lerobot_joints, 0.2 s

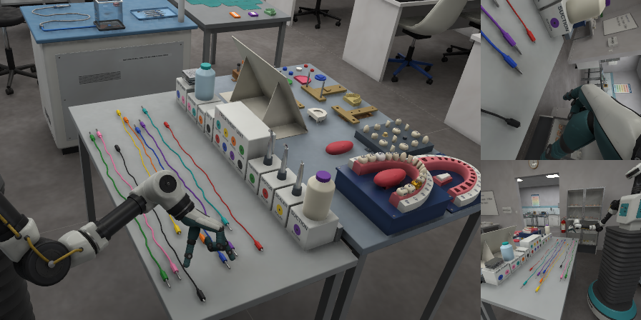R joints 9 31 91 -15 -84 21, 408 -552 126, -33 -47 -82, 83 -56 -1, 72, tips 15 -12 123, 15 106 124, 6 44 74, -10 40 66, -21 39 60. Torso joints 430. Base. Camera -254 -1086 1022, 67 48 -57, 63 -77 9
{"j1.pos": 8.8, "j2.pos": 31.3, "j3.pos": 91.2, "j4.pos": -15.0, "j5.pos": -83.6, "j6.pos": 21.0, "grip.pos": 75, "thumb_x.pos": 15.1, "thumb_y.pos": -12.3, "thumb_z.pos": 123.0, "index_x.pos": 15.4, "index_y.pos": 105.5, "index_z.pos": 123.8, "middle_x.pos": 6.0, "middle_y.pos": 43.9, "middle_z.pos": 74.3, "ring_x.pos": -10.0, "ring_y.pos": 39.8, "ring_z.pos": 66.4, "little_x.pos": -21.0, "little_y.pos": 39.0, "little_z.pos": 59.7, "t1.pos": 429.9, "forward.pos": 0.0, "left.pos": 0.0, "turn_left.pos": 0.0}

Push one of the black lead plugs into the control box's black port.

{"j1.pos": 8.1, "j2.pos": 28.8, "j3.pos": 90.6, "j4.pos": -21.0, "j5.pos": -82.4, "j6.pos": 18.3, "grip.pos": 75, "thumb_x.pos": 14.9, "thumb_y.pos": -12.0, "thumb_z.pos": 123.1, "index_x.pos": 15.4, "index_y.pos": 105.6, "index_z.pos": 124.0, "middle_x.pos": 6.0, "middle_y.pos": 43.8, "middle_z.pos": 74.2, "ring_x.pos": -10.1, "ring_y.pos": 39.9, "ring_z.pos": 66.5, "little_x.pos": -21.7, "little_y.pos": 38.7, "little_z.pos": 60.6, "t1.pos": 429.9, "forward.pos": 0.0, "left.pos": 0.0, "turn_left.pos": 0.0}
